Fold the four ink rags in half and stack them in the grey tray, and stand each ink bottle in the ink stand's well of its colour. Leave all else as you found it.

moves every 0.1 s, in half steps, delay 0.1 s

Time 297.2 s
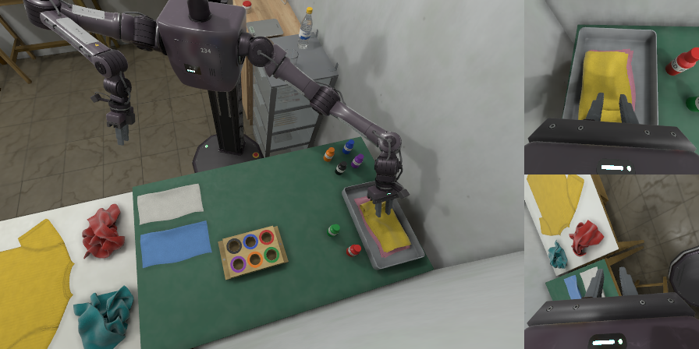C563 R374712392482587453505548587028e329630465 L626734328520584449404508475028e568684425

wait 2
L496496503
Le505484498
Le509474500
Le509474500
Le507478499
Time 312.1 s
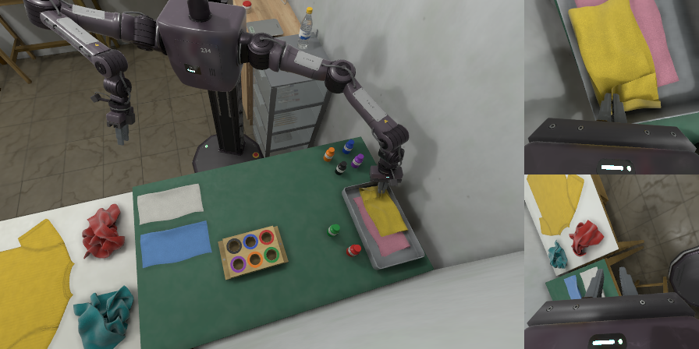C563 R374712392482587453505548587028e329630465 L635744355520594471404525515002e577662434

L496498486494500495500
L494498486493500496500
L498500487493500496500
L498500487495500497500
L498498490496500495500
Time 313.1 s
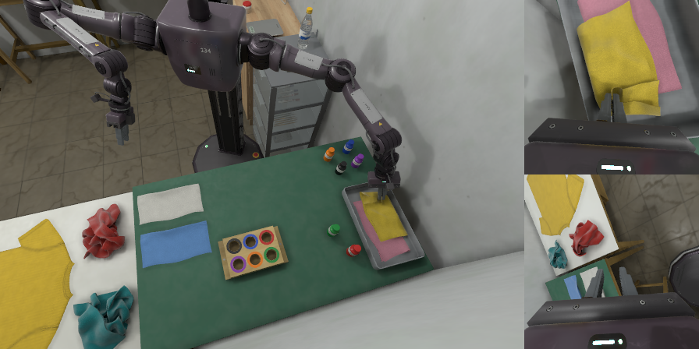C563 R374712392482587453505548587028e329630464 L634744349525590465406531512002e577662435

L499496502
L500492500498500499500
L502490496496500498500
L502490492496500495500
L500492487494500495500
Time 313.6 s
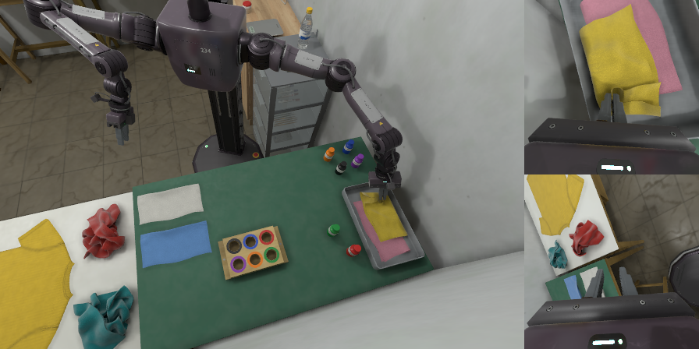C563 R374712392482587453505548587028e329630464 L635743348527589463406533512002e578662436

L500494482493500496500
L500496482493500496500
L499498484492500494500
L499498488494500495500
L501498494
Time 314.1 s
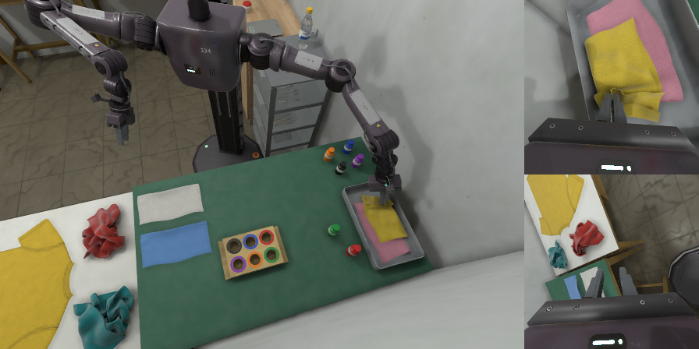C563 R374712392482587453505548587028e329630464 L635743343530585458408538510002e577663435

L499498497498500499500
hold
L498496504
hold
hold
L499496506
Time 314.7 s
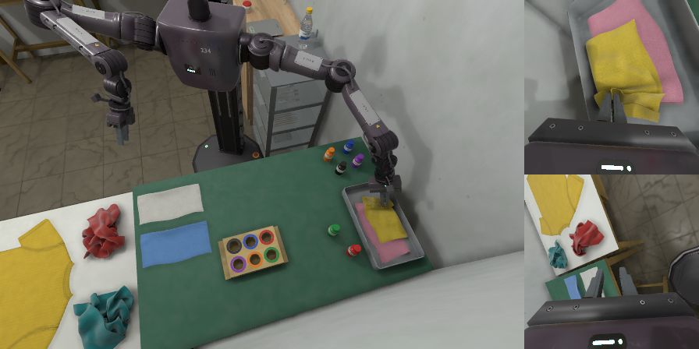C563 R374712392482587453505548587028e329630464 L635743343530585457408538510002e577663435

L499496511502500501500
L499496515505500503500
L500496518505500503500
L499498520504500505500
L500498522504500505500
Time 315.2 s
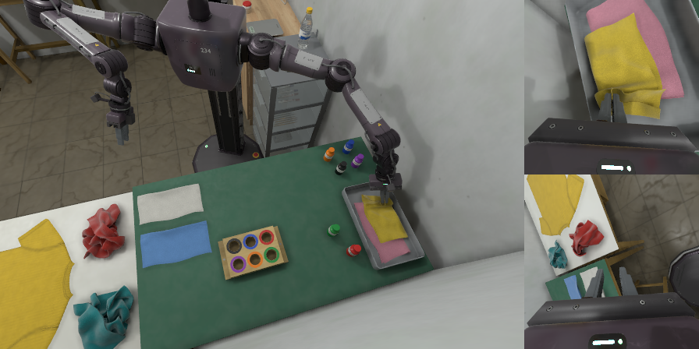C563 R374712392482587453505548587028e329630464 L636743346528587460407535511002e578662436

L500496518505500503500
L500496513504500502500
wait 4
L498496504500500500513
hold
hold
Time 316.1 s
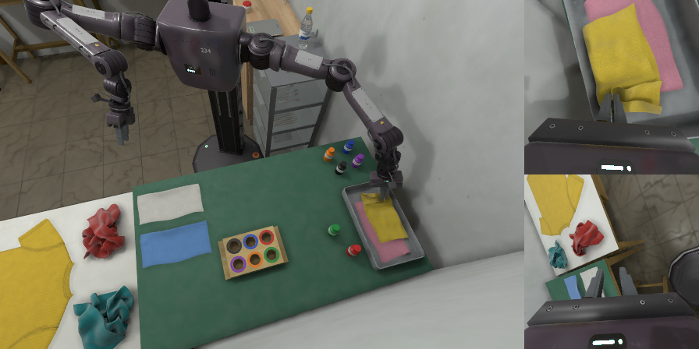C563 R374712392482587453505548587028e329630464 L636743349526589463406533512002e578662436

hold
hold
hold
L499498502500500500510
hold
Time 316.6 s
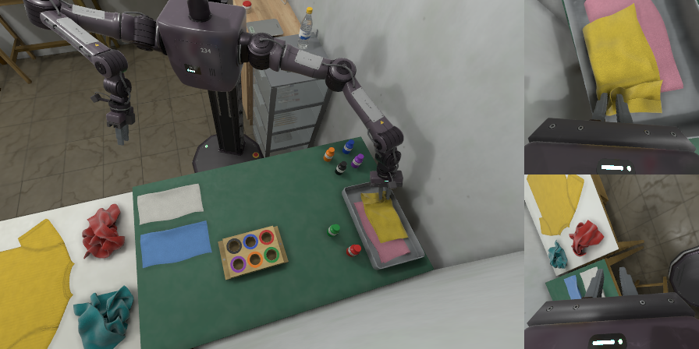C563 R374712392482587453505548587028e329630464 L636743349526589463406533512025e578662436

hold
hold
L498496504
L495488506
L492478511
L488468514
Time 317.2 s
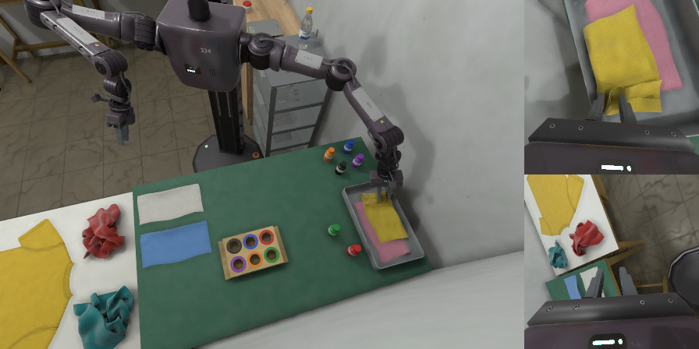C563 R374712392482587453505548587028e329630465 L635741349526589463406533512025e578661438

L486464518500498500503
L485472515499486506500
L488482510497474514506
L490488506496468516500
L490488506496468516500
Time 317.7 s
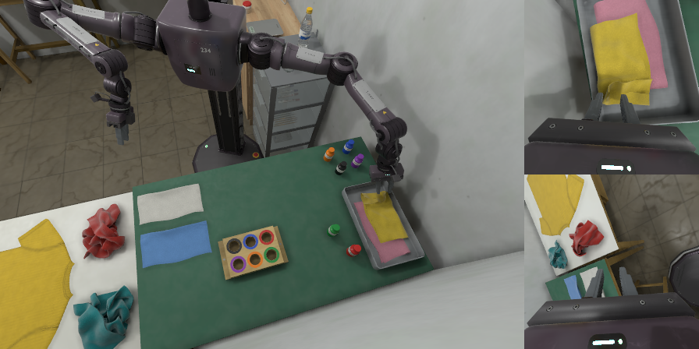C563 R374712392482587453505548587028e329630464 L632734352525590465403525495031e579660441

L491486509496468516500
L489486508496468516505
L487488507497468514500
L488490505497468514500
L490490506496468516500
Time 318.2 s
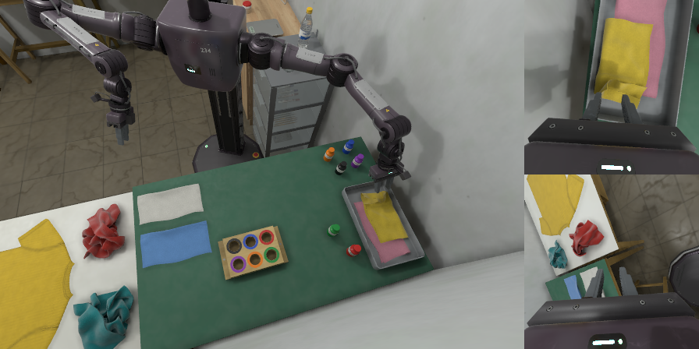C563 R374712392482587453505548587028e329630464 L630732353521593469407510465036e579660439

L490492506496468516504
L490492506494466515500
L491494504495466513500
L493496505496468512500
L492496503496468512500
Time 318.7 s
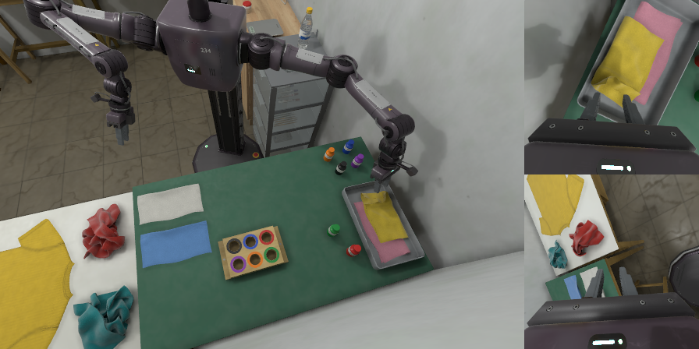C563 R374712392482587453505548587028e329630464 L628731354517594472422495437040e578660437

L492496503495468513500
L494498503497466514500
L495498504498466512500
L495498502496466512503
L492498503496468512500
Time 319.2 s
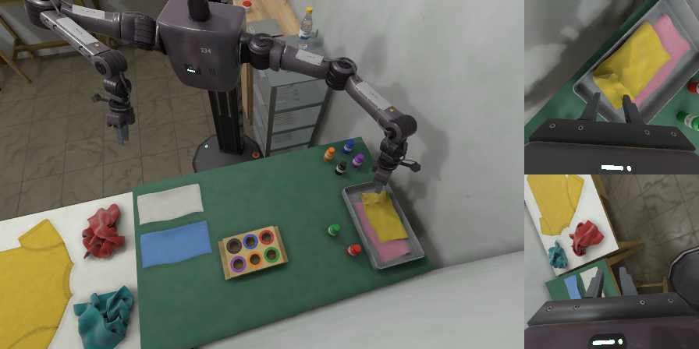C563 R374712392482587453505548587028e329630464 L627731354514595474448485416040e577660435

L494498503495468513500
L494498503495466513500
L494498503496466512500
L492498503496468512500
L492498503496468512500
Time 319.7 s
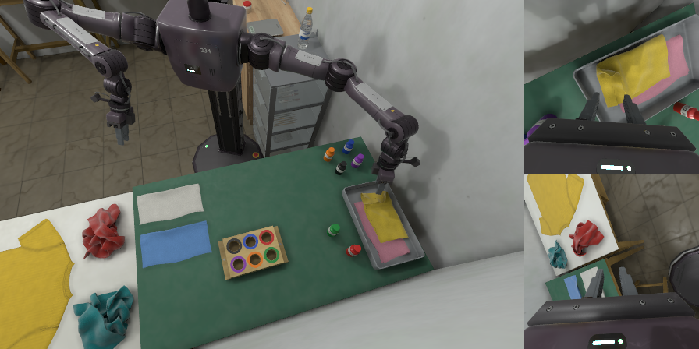C563 R374712392482587453505548587028e329630464 L625731354511596474479477405043e577660434

L495498502495466513500
L495500502495466513500
L492500503496468512500e497496492
Re499500497 L492498503496468512500
L495498502497474510500e497498492
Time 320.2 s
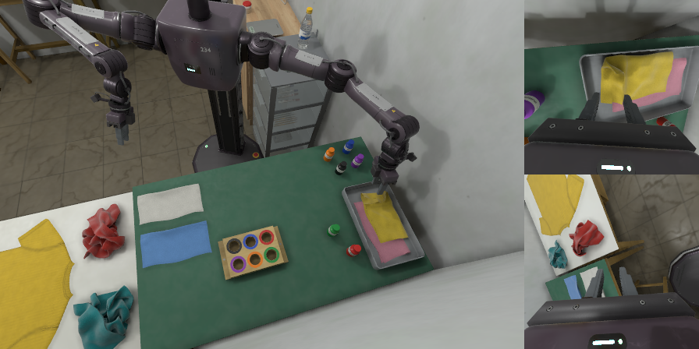C563 R374712392482586453505548587028e329629464 L624731354508596473513472405043e577661433

L496498503498482508500
L497496501498490504500
hold
L498496504
hold
